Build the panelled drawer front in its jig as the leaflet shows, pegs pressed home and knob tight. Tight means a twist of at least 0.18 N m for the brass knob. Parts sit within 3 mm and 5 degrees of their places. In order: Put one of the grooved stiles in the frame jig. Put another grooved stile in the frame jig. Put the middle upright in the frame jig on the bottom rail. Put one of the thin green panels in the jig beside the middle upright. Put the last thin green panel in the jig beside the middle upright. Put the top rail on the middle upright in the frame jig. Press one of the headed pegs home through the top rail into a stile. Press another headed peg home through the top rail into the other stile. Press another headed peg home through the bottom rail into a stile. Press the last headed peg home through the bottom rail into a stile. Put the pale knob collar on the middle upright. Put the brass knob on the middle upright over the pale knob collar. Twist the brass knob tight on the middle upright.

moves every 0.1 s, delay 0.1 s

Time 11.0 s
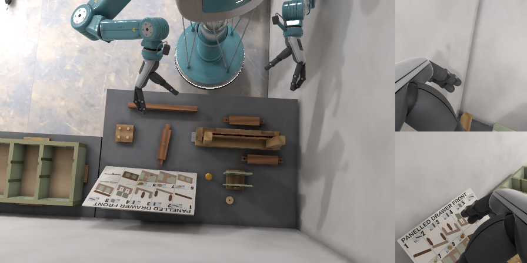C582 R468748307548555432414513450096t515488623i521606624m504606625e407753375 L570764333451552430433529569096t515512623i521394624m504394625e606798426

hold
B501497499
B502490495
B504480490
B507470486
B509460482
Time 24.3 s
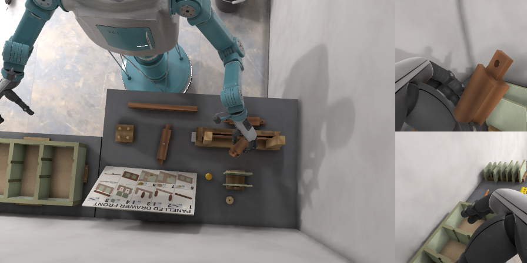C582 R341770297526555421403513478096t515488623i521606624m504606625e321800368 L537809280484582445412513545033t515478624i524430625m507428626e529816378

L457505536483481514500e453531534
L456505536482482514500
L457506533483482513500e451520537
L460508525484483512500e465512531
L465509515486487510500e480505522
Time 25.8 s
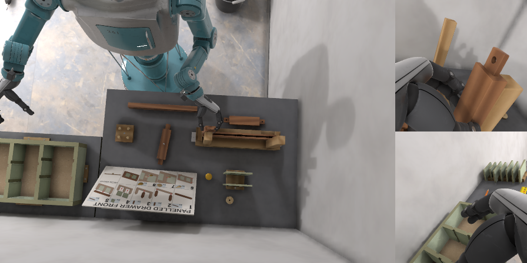C582 R341770297526555421403513478096t515488623i521606624m504606625e321800368 L510815294497548412400501504033t515477624i524430625m506429626e507828397

L499504499499500497500
L499505500500500498500
L500505500t503473492i499509499
L500505500
L501505500
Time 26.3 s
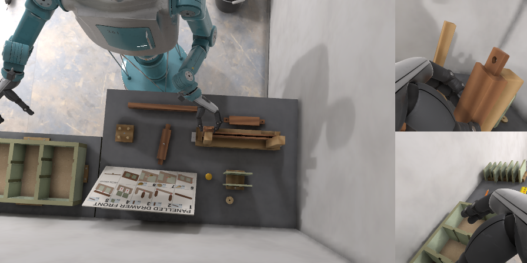C582 R341770297526555421403513478096t515488623i521606624m504606625e321800368 L510817294498547412400503504033t515477624i524430625m506428626e506828399

L500506500
L500506499
L500506499
L500506500t502475493m499518493
L500505500
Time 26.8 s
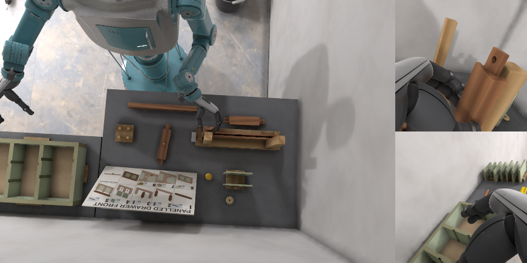C582 R341770297526555421403513478096t515488623i521606624m504606625e321800368 L510820294498547412400503504033t515477624i524430625m506428626e506828400

L499505499
L499505499
L500506500
L500506500
L500505500
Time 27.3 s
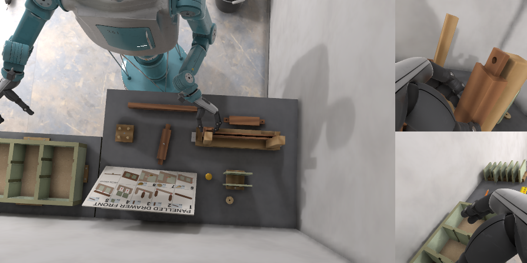C582 R341770297526555421403513478096t515488623i521606624m504606625e321800368 L510822294498547412400503504033t515478624i524430625m506429626e506828402

hold
L500503499
hold
L500500500
hold
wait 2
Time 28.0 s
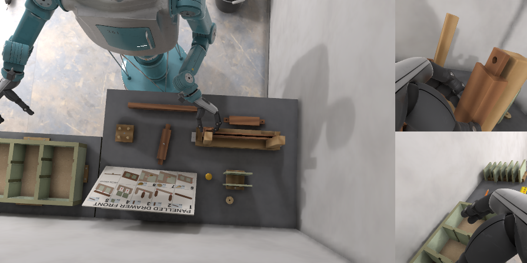C582 R341770297526555421403513478096t515488623i521606624m504606625e321800368 L510823294498547412400503504035t515479624i524429625m506428626e506828402

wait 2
Lt502481495i499506499m500513495
Lt500493499i500502500m500505499
Lt500501500i500499500m500499500
Lt500501500i500499500
Lt500501500i500498500m500498500
Lt500502500i500498500m500498500
Lt500502500i500497500m500497500
Lm500498500
Lt500502500i500498500m500498500
L500499501t500507500i500493500m500494499
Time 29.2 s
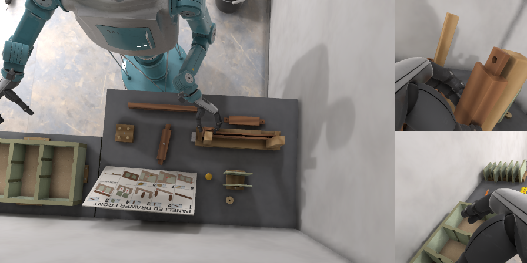C582 R341770297526555421403513478096t515488623i521606624m504606625e321800368 L510823294498548412400503504042t515482624i524425625m506424626e506828402

L500499502i500493500m500493499
Lm500495499
L501500501i499498500
hold
hold
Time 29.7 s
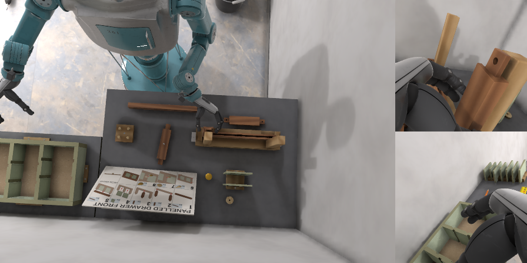C582 R341770297526555421403513478096t515488623i521606624m504606625e321800368 L510822295498548412400503504055t515488624i524418625m506417625e506828402

L500497509
L501495518t500498500i500501500m500502500
L506495522501497502500t500495500i500502500
L512499520502493504500t500499500e499499510
L520506511504487508500i500501500e503500494
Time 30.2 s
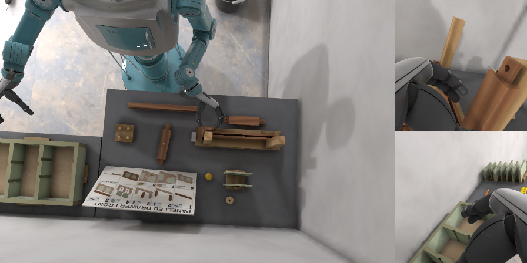C582 R341770297526555421403513478096t515488623i521606624m504606625e321800368 L512821302500548412400501501051t515486624i523419625m506419625e506827408

L528512502506481510500t500501500e500502479
L533515497507478512500e496503470
L534516497508478514500e499501466
L533515499509478514500e499500464
L533513501509477514500e495499464
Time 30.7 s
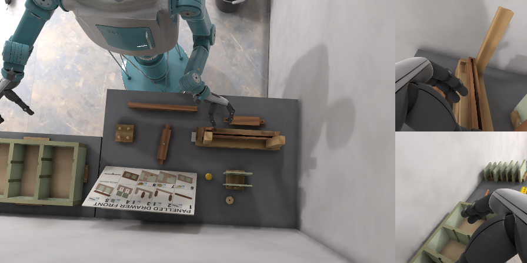C582 R341770297526555421403513478096t515488623i521606624m504606625e321800368 L530829303519561424410481462052t515487624i523420626m506419625e506828394

L532512502510477514500e493497463
L531511503510478514500e496494462
L529510503510478514500e499492462
L527509503510477513500e496490460
L523506504510477512500e479487454
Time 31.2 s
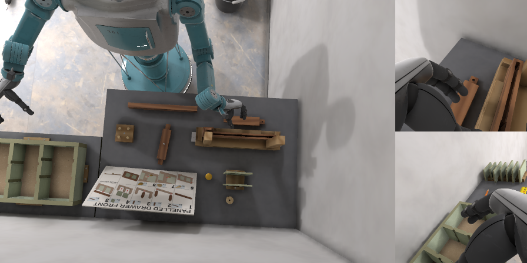C582 R341770297526555421403513478096t515488623i521606624m504606625e321800368 L546835305528579446440471426052t515487624i523420626m506419625e504825374

L518505505511477511500e467482450
L512504505512477510500e467476448
L508503505512477509500e476470450
L506506505512477508500e486467456
L505510505512478507500e496468463
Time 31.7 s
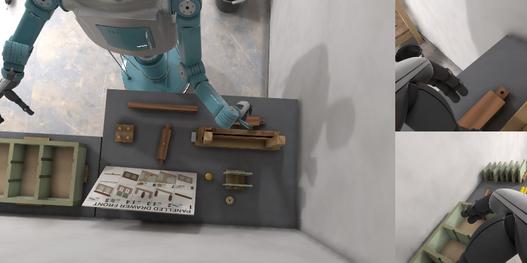C582 R341770297526555421403513478096t515488623i521606624m504606625e321800368 L552838309528592473477479405052t515487624i523420626m506419625e490812349

L503522503508485505500e501482480
L501533501504493502500
L501531501
L501522501
L501511500
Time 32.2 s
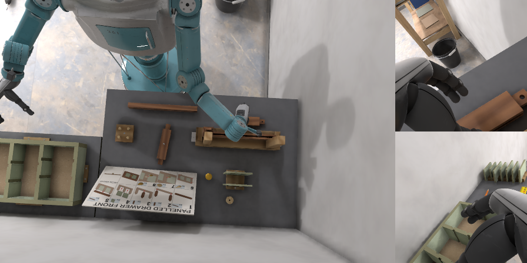C582 R341770297526555421403513478096t515488623i521606624m504606625e321800368 L553852311526596488496488401052t515487624i523420626m506419625e492808344

L500504500
hold
hold
L500507500
L500514500
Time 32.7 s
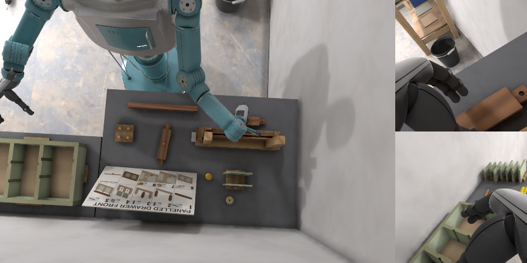C582 R341770297526555421403513478096t515488623i521606624m504606625e321800368 L553854311526596487496488401052t515487624i523420626m506419625e492808345

L501516500500500501500
L501514500
L500513500
L500511500
L500507500
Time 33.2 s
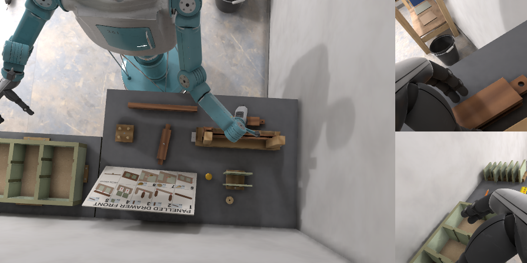C582 R341770297526555421403513478096t515488623i521606624m504606625e321800368 L554861311525596488496488401052t515487624i523420626m506420625e493809346

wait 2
Lt500497500i500503500m500502501
Lt500492500i500508500m500507501
Lt500488500i500512500m500511501
Lt500489500i500507500m500511501
Lt500495499i500502499m500501500
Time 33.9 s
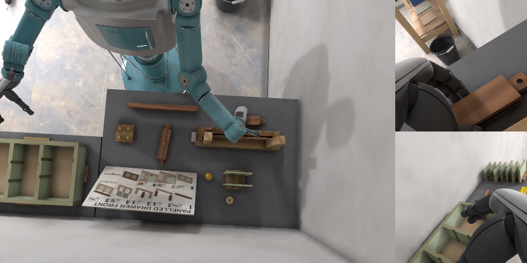C582 R341770297526555421403513478096t515488623i521606624m504606625e321800368 L554861311525596488496488401037t515480625i524428626m506428625e493809345

Lt501484496i499506498m500504498
Lt502473492i499512497m500509496
Lt502473492i499513497m499511496
Lt502472491i499516496m499514496
hold
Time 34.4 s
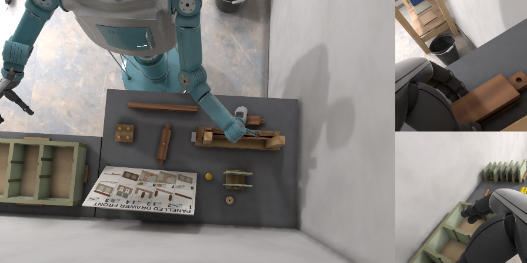C582 R341770297526555421403513478096t515488623i521606624m504606625e321800368 L554861311525596488496488401034t515477624i524428625m506428625e493809345

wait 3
L499491499
L500480499499501500500
L504465499497503499500t503476493i498514497m500512496
L508458499494506498500t503481495i498511498m500510497
L516459498489511495500t503478494i498513497m499511497e498508509
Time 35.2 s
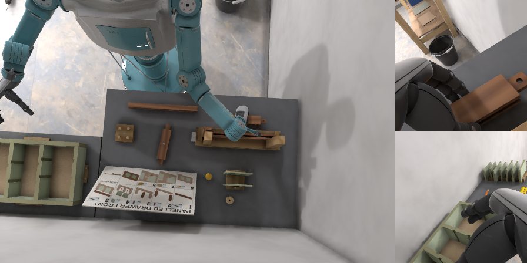C582 R341770297526555421403513478096t515488623i521606624m504606625e321800368 L555849310526595482492483402034t515478624i524428625m507428625e491809345

L524465498484516493500t502475493i498514497m499512496
L528470497481519492500t502472491i498516496m499514495
L528474496480520492500e508515520
L526477496480519491500e510516522
L524478496480518489500m500513496
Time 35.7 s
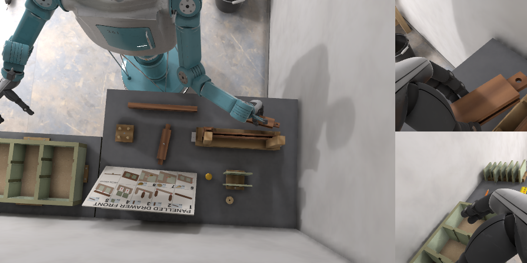C582 R341770297526555421403513478096t515488623i521606624m504606625e321800368 L569833307526579444458457420034t515477624i523428625m506428625e494816354

L521481496480517488500
L518483495479515487500e512518535
L515485495478514486500e520521549
L512488495478513485500e523520557
L510490495478512485500e524515561
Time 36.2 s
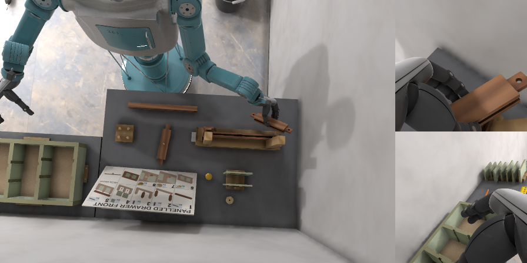C582 R341770297526555421403513478096t515488623i521606624m504606625e321800368 L577823303521549416430447451034t515477624i523428625m506428625e501825374

L507491494479512484500e525508562
L506492495479511483500e525502559
L505493496479511483500e517499547
L504495496480512482500e509498533
L504495496481511481500e507497522
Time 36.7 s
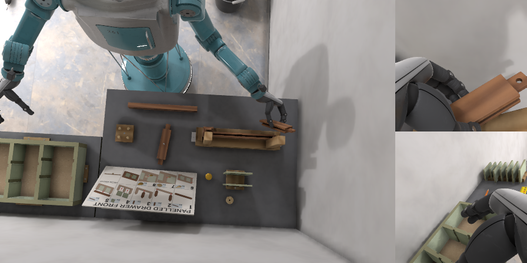C582 R341770297526555421403513478096t515488623i521606624m504606625e321800368 L580817299510509401409461487034t515477624i523428625m506428625e511827400

L503496497482510480500
L502496496482510480500
L502499491484509482500
L501502486487508486500
L500505483492505491500
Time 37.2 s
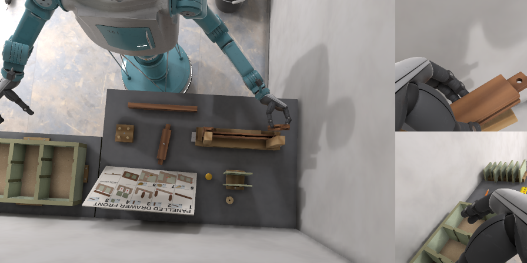C582 R341770297526555421403513478096t515488623i521606624m504606625e321800368 L580814296490479403401494512034t515477624i523428625m506428625e521823402

L499506484
L499504489
Lt503476493i499514497m499512496
Lt502481496i499511498m499510497
Lt502479494i499513497m500511496
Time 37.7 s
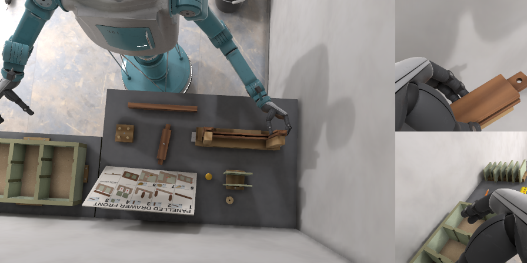C582 R341770297526555421403513478096t515488623i521606624m504606625e321800368 L580816291486475404401500515034t515478624i524428626m506428625e522823397

L500501500t503474492i499515496m500513495
L500503500499499500500t503472492m500514496
L500505501i498515496
L500505501
L500504500
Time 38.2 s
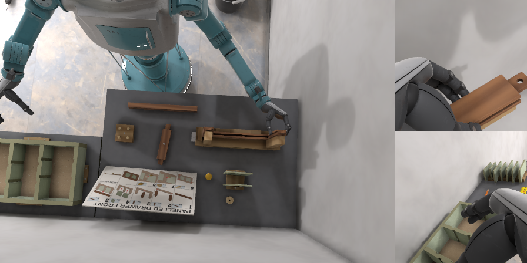C582 R341770297526555421403513478096t515488623i521606624m504606625e321800368 L580817291487474404401500514034t515478624i524429625m507428625e521823397

L500505500500499501500
L500505500
L500505500500500500500
L500505500
L501505500
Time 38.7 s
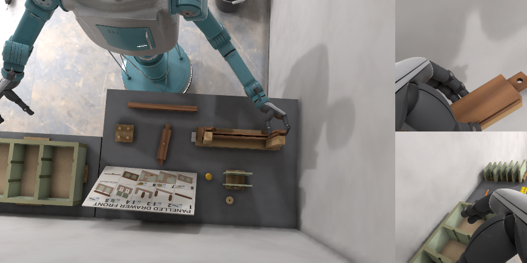C582 R341770297526555421403513478096t515488623i521606624m504606625e321800368 L580820291487474404401500513034t515478624i524429625m507428625e520823396

L500505500
L500504500
L500505500
L500505500
L500505500
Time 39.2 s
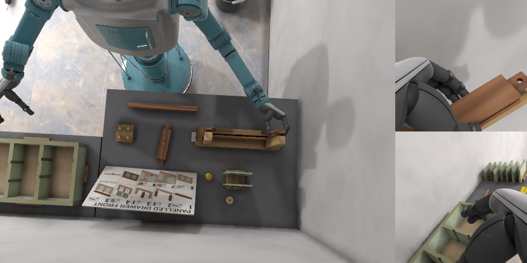C582 R341770297526555421403513478096t515488623i521606624m504606625e321800368 L580823291487474404401500513034t515478624i524429625m507428625e520823395

L500505500
L500505500
hold
L500503500
hold
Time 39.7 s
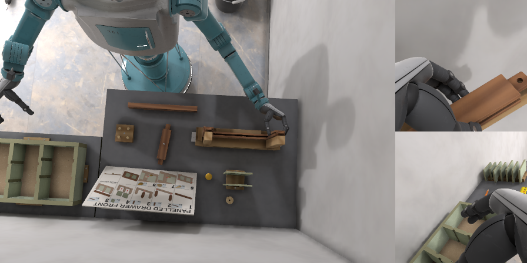C582 R341770297526555421403513478096t515488623i521606624m504606625e321800368 L580824291487473404401500513034t516478624i524429625m507428625e521823394

hold
L500500500500500500500
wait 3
Lt501483496i499509498m499508497
Lt500497500i500502500m500502500
Lt500501500i500499500m500499500
Lt500501500i500498500m500499500
Lt500501500i500498500m500498500
Lt500502500i500498500m500498500
Li500498500m500497500
Li500499500m500499500
L500500500t500504500i500497500m500497500
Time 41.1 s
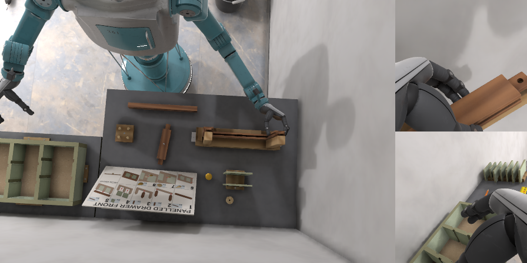C582 R341770297526555421403513478096t515488623i521606624m504606625e321800368 L580824291487473404401500513043t516482625i524425626m507424625e520823395

L500501502t500507500i500493500m500494500
L500502503
hold
hold
hold
L501500510
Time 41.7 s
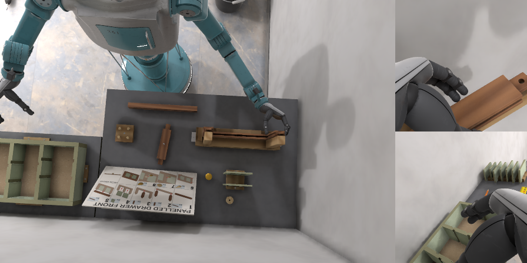C582 R341770297526555421403513478096t515488623i521606624m504606625e321800368 L580825291487473404401500513055t516488625i524418626m507418625e520823395

L500499520501500500500t500498500
L497490522503500499500i500502500m500502500
L494478517506500498500
L488464509509501497500
L483453502512501496500
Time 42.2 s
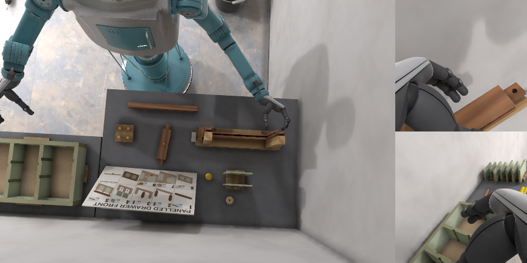C582 R341770297526555421403513478096t515488623i521606624m504606625e321800368 L577816300486482403401501514052t516487625i524420626m507420625e520823408

L480445497515501494500
L477443494516501494500
L471446490516501495500e524488498
L464452485517501496500
L458461479517502497500
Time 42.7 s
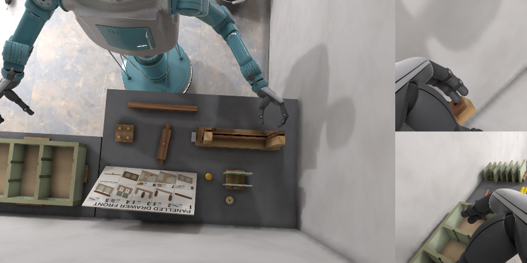C582 R341770297526555421403513478096t515488623i521606624m504606625e321800368 L563790296484512402402506516052t516487625i524420626m507420625e529818409

L453469476516502498500
L450478474515502499500e517489451
L448485472514502499500e512488445
L448491471513502500500e504488441
L447495470512502501500e493489439
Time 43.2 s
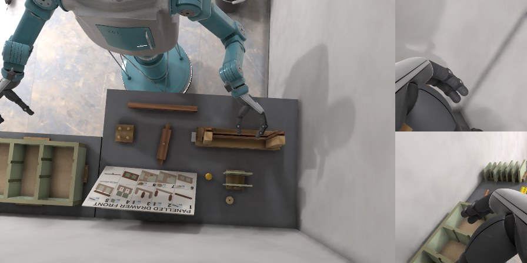C582 R341770297526555421403513478096t515488623i521606624m504606625e321800368 L540780284482535408402504520052t516487625i524420626m507420625e536813383

L447498470512502502500e483490441
L446502471511502502500e474490444
L446506473511502501500e469491451
L446510475511501501500e464492457
L446515478511501501500e462494465
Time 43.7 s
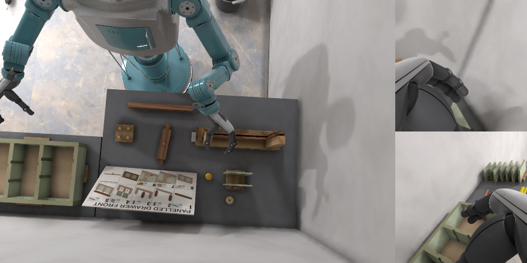C582 R341770297526555421403513478096t515488623i521606624m504606625e321800368 L509782268479554419403496522052t516487625i524420626m507420625e522808355

L446521483510501501500e463497474
L448528489509501500500e465501485
L452535496509500499500e468505493
L458541503508500498500e474510502
L463546509507500498500e479515510
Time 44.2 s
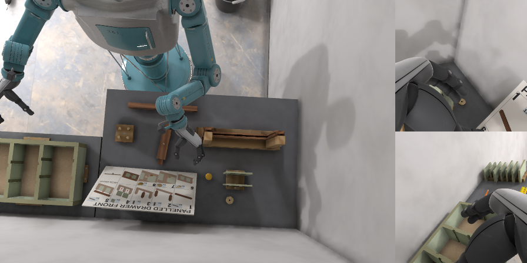C582 R341770297526555421403513478096t515488623i521606624m504606625e321800368 L483798263480567429403494521052t516487625i524420626m507420625e504809348

L469549515505500498500e484518517
L474551520504499498500e488519522
L478552522504499497500e491518523
L479552522503499497500e491516523
L479553521503499497500e490515523
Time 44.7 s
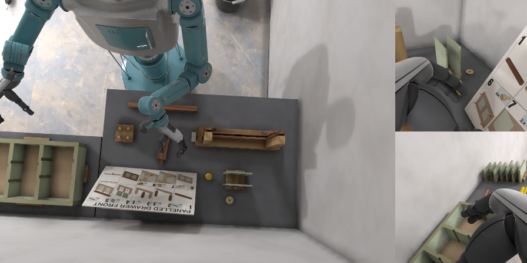C582 R341770297526555421403513478096t515488623i521606624m504606625e321800368 L470823272484573434402496520052t516487625i524420626m507420625e498818358

L480553520503499497500e489513521
L483550518503499498500e490510518
L487545515502500498500
L493535509501500499500
L497525504501500500500
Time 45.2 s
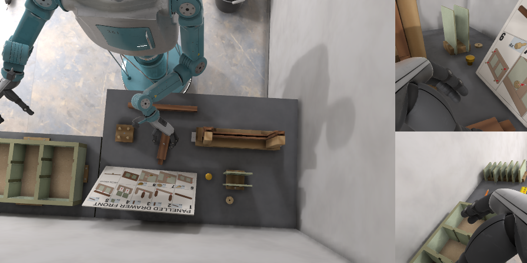C582 R341770297526555421403513478096t515488623i521606624m504606625e321800368 L462849282488577437402500518052t516487625i524420626m507420625e493823368

L499512500
L500504500
hold
hold
L501507499
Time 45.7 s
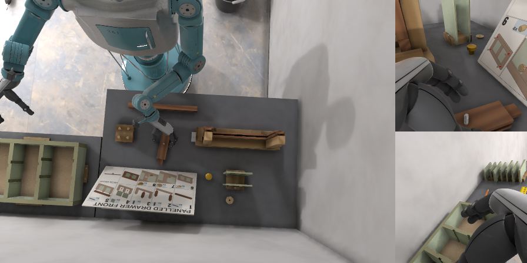C582 R341770297526555421403513478096t515488623i521606624m504606625e321800368 L461853282488577437402500518052t516487625i524420626m507420625e492824368

L500513499
L500515500
L500514500
L500513500
L500511500
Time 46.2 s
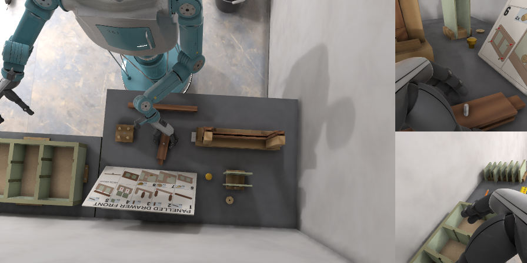C582 R341770297526555421403513478096t515488623i521606624m504606625e321800368 L461860282488577437402500518052t516487625i524420626m507420625e492824369

L500506500
hold
L500501501500500500500m499499500
Lt499495500i500506500m499506500
Lt499489500i500511500m499511500
Lt500488500i500512500m500512500
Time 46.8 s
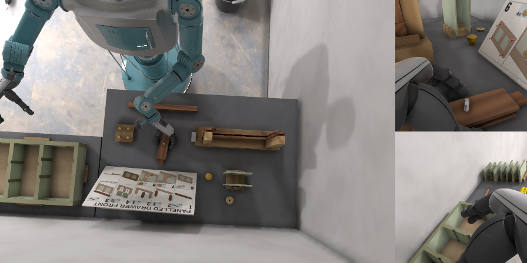C582 R341770297526555421403513478096t515488623i521606624m504606625e321800368 L461861282488576437402500518042t515482625i524425626m507425625e491824370

Lt500494500i500506500m500505500
Lt501496499i499504499
Lt501484496i499508498m499506498
Lt502474492i498513496m499511496
Lt503471491i498515496m499513495
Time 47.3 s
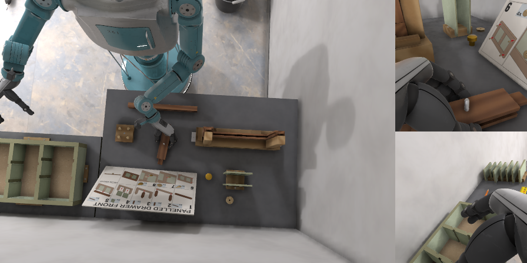C582 R341770297526555421403513478096t515488623i521606624m504606625e321800368 L461862282488577437402500518032t515476624i524429626m507430625e491824370

L499501500t503472491i498517495m499513495
Lt503473492m499513496
L500501500
hold
hold
L500491500e504498497
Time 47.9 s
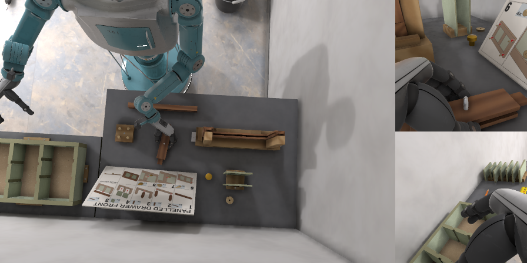C582 R341770297526555421403513478096t515488623i521606624m504606625e321800368 L461861282488577437402500518032t515476624i524429625m507430625e491824370

L500479500e505498495
L502463497499502499500e508497493
L504454496499504498500t502481495i499513497m499508498e511496491
L508447492497509496500t502480495i499514497e518493489
L513445488496513493500t503477494i499515497m499509497e525491487
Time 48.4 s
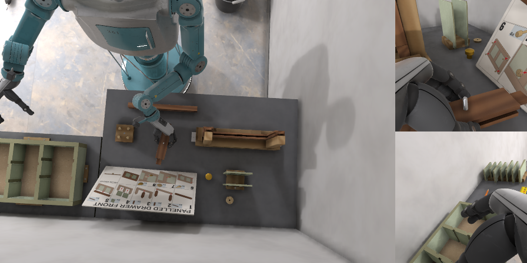C582 R341770297526555421403513478096t515488623i521606624m504606625e321800368 L462845281487576437403502523032t515477624i524429626m506431625e497822366

L516444486495515492500t503475493i498516496m500511496e529488485
L516444486495515492500e531485484
L516444486495516492500t503476493m499510497e531482484
L517444486494517492500t503477493i499515496e532480485
L519445486494518491500t503477494m499509497e536477487
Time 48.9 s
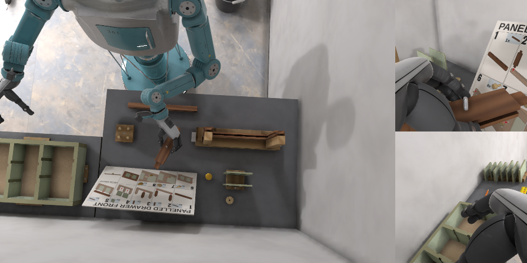C582 R341770297526555421403513478096t515488623i521606624m504606625e321800368 L470816274480573435414519548032t515477624i523429626m506431625e513814358

L521446486494519489500e539473489
L524450488493520486500t503478494e544470495
L527456491492521483500i498514496e548467503
L530465494492520481500e550466513
L531474496492519480500
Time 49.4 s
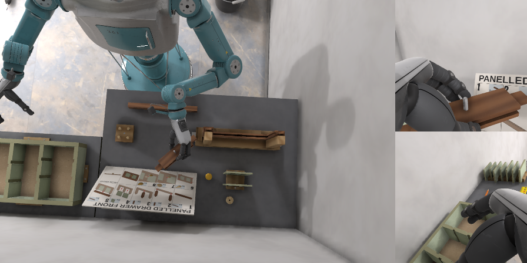C582 R341770297526555421403513478096t515488623i521606624m504606625e321800368 L482790268474571434444544570032t515477624i524429626m506431625e536798357

L531484499492518480500
L531492501492518479500
L531498504491517478500t502476493i499515496
L531504506491515477500
L531509507491514477500
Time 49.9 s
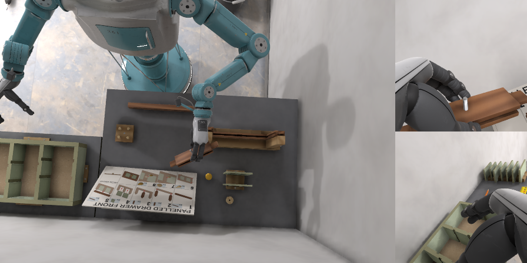C582 R341770297526555421403513478096t515488623i521606624m504606625e321800368 L499784268481570431490568572032t515477624i524429626m506431625e556781373

L531511507491515477500
L531513509491515477500
L530513511491515477500
L526514512493515479500
L523514511495514480500
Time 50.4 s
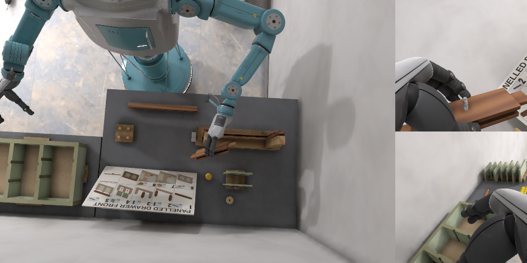C582 R341770297526555421403513478096t515488623i521606624m504606625e321800368 L515790272490564424539573556032t515477624i524429626m506431625e563770387

L524515512495514480500
L526515515495515479500e496522518
L528516518495516478500e495522517
L528517520496517477500
L525516522497519478500
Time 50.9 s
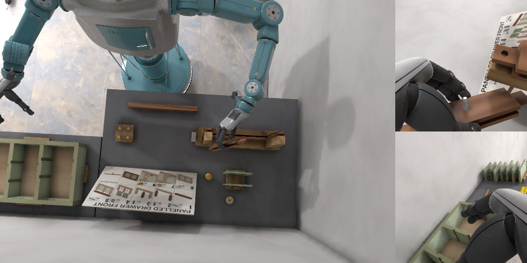C582 R341770297526555421403513478096t515488623i521606624m504606625e321800368 L529798280492560420577555534032t515477624i524429626m507431625e562778396

L522517524499519478500
L521518525500519478500
L521518524500519478500
L519519520500518479500
L516519513500516482500t503477494
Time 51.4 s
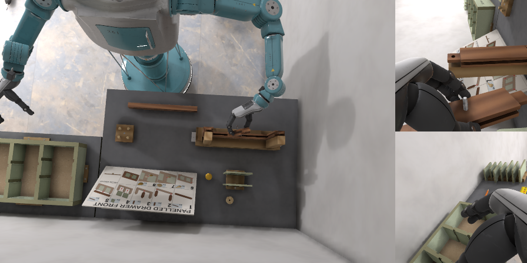C582 R341770297526555421403513478096t515488623i521606624m504606625e321800368 L542809294490563423599515499032t515477624i524429626m507431625e562777398

L510517502500512487500
L504512490500506493500
L501508487
hold
L500500498500500500500
